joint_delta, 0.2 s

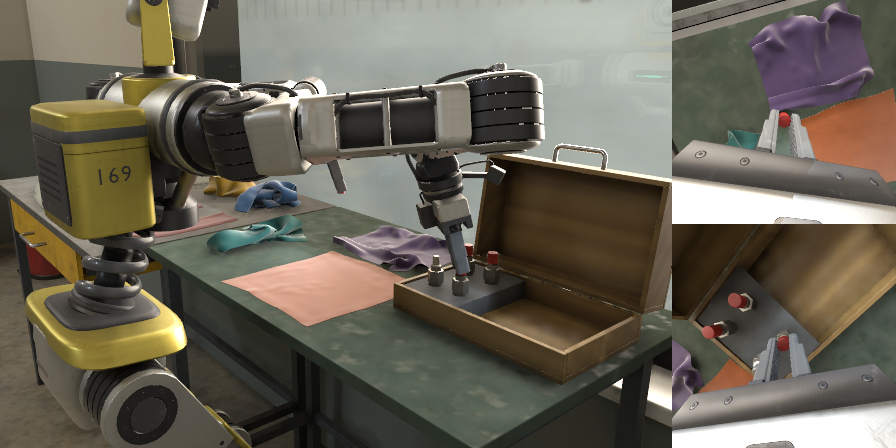R joints 103 56 -113 120 -105 78 -79, 417 -251 853, 21 -15 -97, -56 -83 0, 16. L joints 85 47 -84 102 80 -78 26, 506 170 898, 27 -15 -95, -49 -87 0, 16. Torso joints 340. Base. Camera -343 -896 1207, 59 76 -28, 78 -62 -1

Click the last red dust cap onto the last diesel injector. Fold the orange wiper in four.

R500501500501499499495516 L500500500500500500500484 B500500500
